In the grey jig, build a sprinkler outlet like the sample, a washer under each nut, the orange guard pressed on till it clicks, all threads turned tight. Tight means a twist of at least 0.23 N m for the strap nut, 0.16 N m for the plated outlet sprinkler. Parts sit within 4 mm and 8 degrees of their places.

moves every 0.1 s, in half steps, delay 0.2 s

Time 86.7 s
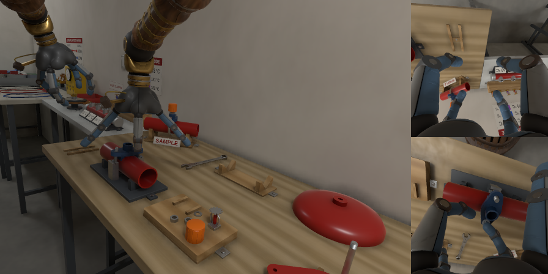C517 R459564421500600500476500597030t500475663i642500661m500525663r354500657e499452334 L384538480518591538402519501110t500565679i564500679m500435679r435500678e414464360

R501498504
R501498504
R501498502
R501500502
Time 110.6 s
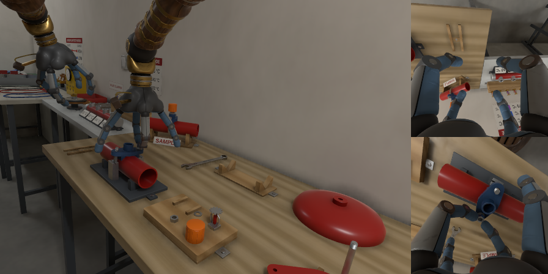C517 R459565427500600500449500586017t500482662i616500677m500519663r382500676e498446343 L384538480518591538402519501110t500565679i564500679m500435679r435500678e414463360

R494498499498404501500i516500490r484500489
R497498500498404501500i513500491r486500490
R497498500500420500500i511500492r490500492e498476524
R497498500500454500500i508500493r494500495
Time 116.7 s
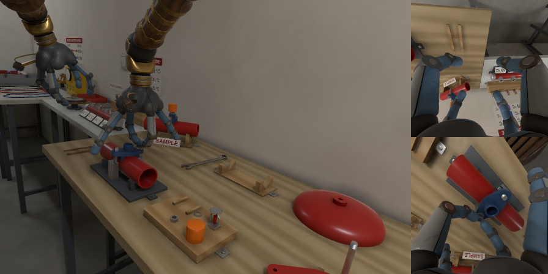C517 R459564427500600500440500580011t500485662i630500669m500515662r365500667e499443346 L383538480518591538402519501110t500565679i564500679m500435679r435500678e414463360

R499500496502590499500i492500504m499488492r505500503
R499500496502554499500i493500503
R500500497500518500500i495500503r504500502
Ri497500502m499487490r504500502
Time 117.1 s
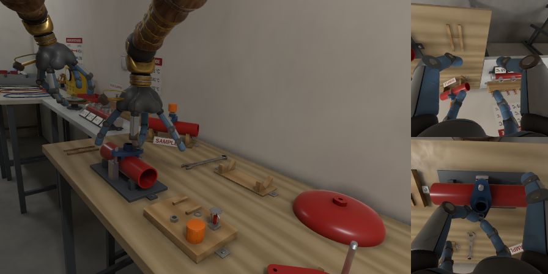C517 R459564427500600500504500600010t500486662i621500674m500516663r372500672e497450340 L383538480518591538402519501110t500565679i564500679m500435679r435500678e414464360

Ri498500501r505500502
Rt500504497m500490493r503500501
Rt500501499i501500500m500497498r499500500
R500500497500494500500t500499500i502500499m500501500r496500498
R500500497500458500500t500498500r497500499e505480516
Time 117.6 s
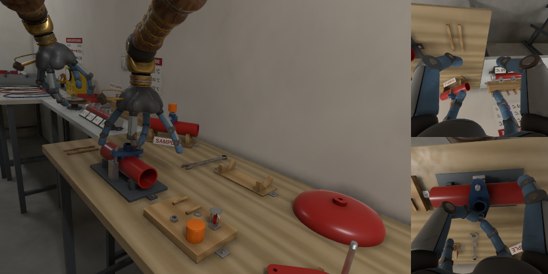C517 R459564427500600500508500600010t500486662i616500677m500516663r379500674e496452339 L383538480518591538402519501110t500565679i564500679m500435679r435500678e414464360

R498500497500418500500t500497500m499503500
R497500500500402500500t500497500m500503500e509462531
R496500501500400500500t500497500m501503500
R496498501500402500500m501503500e506466531
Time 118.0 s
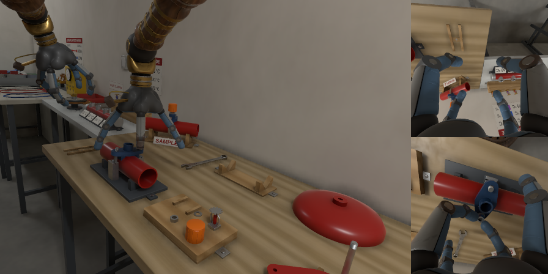C517 R460565427500600500467500594016t500483662i618500676m499519663r374500673e497448342 L384538480518591538402519501110t500565679i564500679m500435679r435500678e414463360

R497496500500404500500t500498500i509500495m500502500r494500496
R497496500498404501500t500498501i518500490r489500492e502468529
R497498500498404501500i520500488r488500491
R497498500500418500500i516500488r487500490
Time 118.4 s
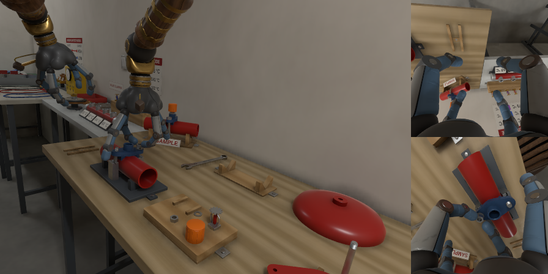C517 R459565427500600500411500545022t500480662i623500673m500521663r372500671e499440348 L383538480518591538402519501110t500565679i564500679m500435679r435500678e414464360

R496498498500454500500i510500492r490500492e498486514
R499498498500486500500i507500494r493500494
R499498498500498500500
hold
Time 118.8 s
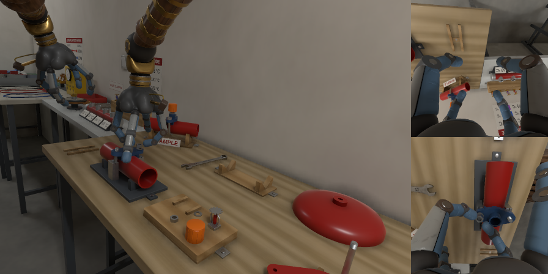C517 R459564428500600500400500497023t500479662i643500660m500522663r357500660e500435352 L383538480518591538402519501110t500565679i564500679m500435679r435500678e414464360

hold
R499500498500500500500t500501500i501500499m500498500r499500499
Rt500505500m500495500
hold
Rt500505500m500495500
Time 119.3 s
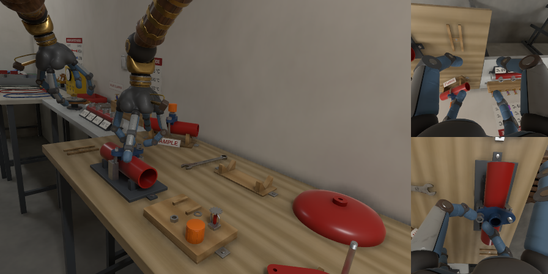C517 R459565428500600500400500496021t500480663i646500658m500521663r355500658e499434353 L383538480518591538402519501110t500565679i564500679m500435679r435500678e414464360

Rt500501500m500498499
R499498498500508500500t500502498i497500503m500495496r502500502
R499498498500542500500i493500506r504500504
R499500498502580499500t500504498i492500506m500495497r505500504e497526482
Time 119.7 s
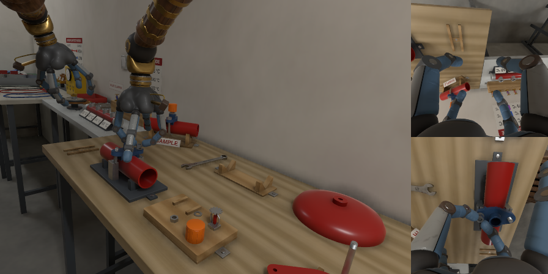C517 R459564428500600500400500497014t500484663i646500657m500517663r354500657e500434353 L383538480518591538402519501110t500565679i564500679m500435679r435500678e414464360

R500500497502596499500t500505497i494500505m500495497r507500506
R499500496500598500500i493500505m499494497r508500506e493532478
R499500496500598500500i492500506m499493496r508500506
R499500496500596500500t500506496m499492495r508500506
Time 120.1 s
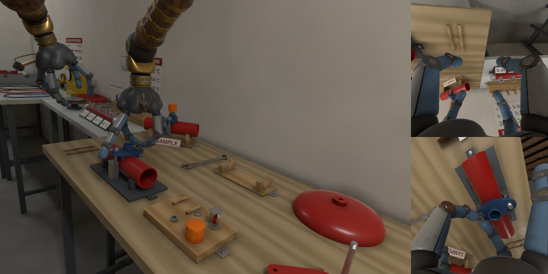C517 R459564428500600500416500555013t500484663i638500664m501517662r361500663e499439349 L383538480518591538402519501110t500565679i564500679m500435679r435500678e414464360

R498500497502596499500i493500504m499491494r508500505e489536478
R498500497502598499500i495500503m499490493r508500505
R498502497500586500500t500506495i494500503m499489492r507500504e487532480
R498502497500546500500t500507495i493500504m499488492r508500504
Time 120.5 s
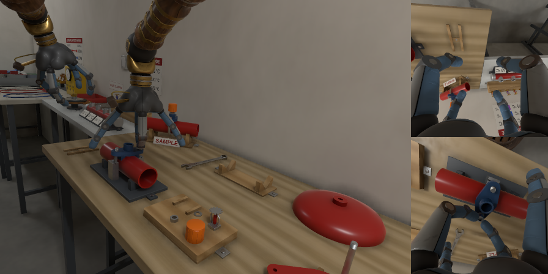C517 R459564427500600500477500597013t500485662i629500670m500517663r371500670e498447343 L383538480518591538402519501110t500565679i564500679m500435679r435500678e414463360

Ri493500504m499487491r507500504
R499500498500500500500i493500504r507500503
hold
Rt500505497i498500501m499491495r502500501
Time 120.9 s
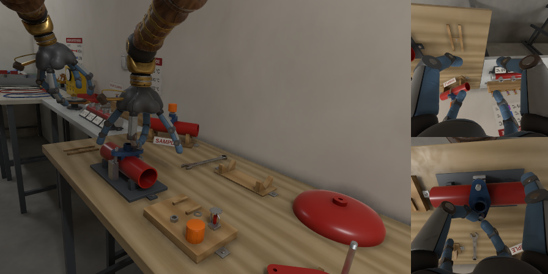C517 R459564427500600500508500600013t500485662i621500675m500517663r379500675e496451340 L383538480518591538402519501110t500565679i564500679m500435679r435500678e414464360

R498500497502500499500t500501499i502500499m500498499r497500499
R498500497502488499500t500499500i503500498m500501500
R499502498500450500500t500498500m500502500
R497500500500414500500t500497500m500502500e507466530
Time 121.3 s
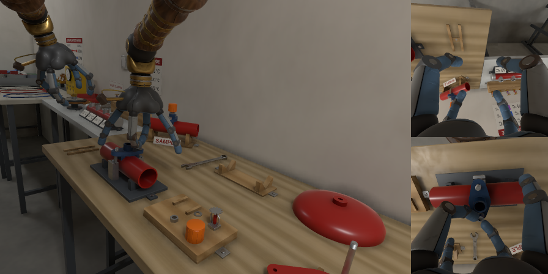C517 R459564427500600500507500600013t500485662i619500676m500517663r381500675e496451340 L383538480518591538402519501110t500565679i564500679m500435679r435500678e414464360

R497498500500400500500t500497500m501503500
R498498501500400500500t500497500i502500499m500503500r498500499
R498498501499402498500t500497501i512500493m500502500r486500492e504466532
R498496501499404498500i516500490r483500490
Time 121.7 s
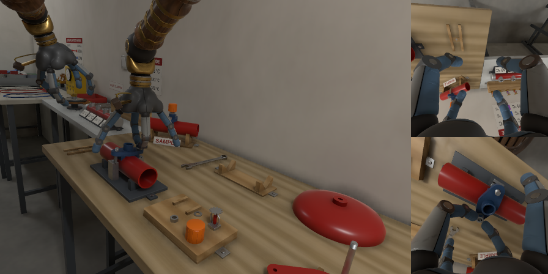C517 R459565427500600500445500584019t500482662i621500674m500520663r380500675e498445344 L384538480518591538402519501110t500565679i564500679m500435679r435500678e414463360

R496498498498404501500i516500489r484500489e500468530
R496500498498404501500i512500491r488500490
R497498500500426500500i509500493r491500493
R499498498500462500500i506500495r494500495
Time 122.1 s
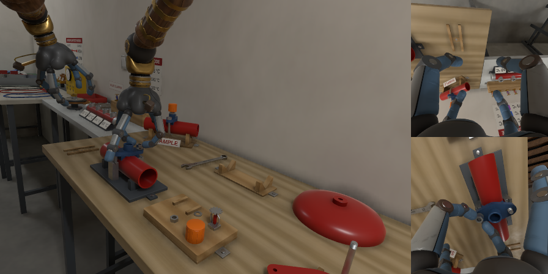C517 R459565427500600500403501523023t500479663i637500664m500521663r362500665e499437350 L383538480518591538402519501110t500565679i564500679m500435679r435500678e414463360

R499498498500488500500i504500497r497500497
Rr499500499
hold
hold
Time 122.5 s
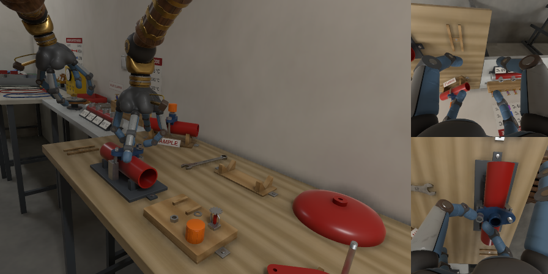C517 R459565428500600500400500497023t500479663i646500657m500522663r355500658e499435352 L383538480518591538402519501110t500565679i564500679m500435679r435500678e414463360

R499498498500500500500t500505500m500495500
R500498500500498500500
Rt500505500m500494500
R499498498500502500500t500501499m500498498
Rt500504498i497500502m500494496r503500503
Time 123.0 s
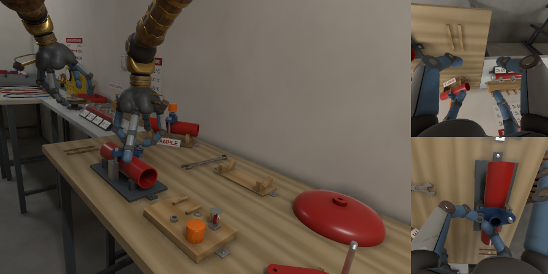C517 R459565428500600500400500496014t500484663i646500658m500518663r354500658e499435352 L383538480518591538402519501110t500565679i564500679m500435679r435500678e414463360

R498498497500508500500i495500504r507500506e498498504
R498498497500542500500i493500506r507500506e499508496
R499500498500578500500i494500505
R499500498502594499500t500504497i492500506m500495497r505500503
